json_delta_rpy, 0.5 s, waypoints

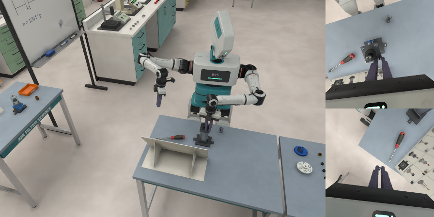R 375 -373 261, 6 -12 -99, 92 40 0, 9. L 465 -10 163, 0 0 -100, 20 98 0, 14. Base. Camera 1636 -54 1348, -74 -17 -65, -20 98 -3

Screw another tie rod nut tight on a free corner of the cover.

{"right": {"grip": 0.00}, "left": {"position": {"x": -1.1, "y": 6.2, "z": 0.0}, "rotation": {"roll": 0.0, "pitch": 0.0, "yaw": 37.5}}}
